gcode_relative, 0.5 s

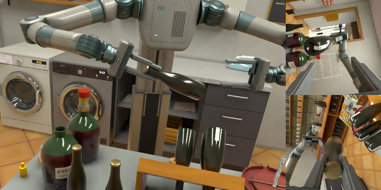R 517 -136 472, 0 94 -33, 0 -33 -94, 34. L 485 162 477, 0 -100 0, 0 0 100, 85. Base. Camera 1408 -347 744, -91 18 -37, 15 98 9

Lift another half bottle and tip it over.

T1 G91 G1 X-23.9 Y41.5 Z5.5 A14.9 B0.1 C0.0 S23.6
T2 G91 G1 X-0.1 Y0.3 Z0.0
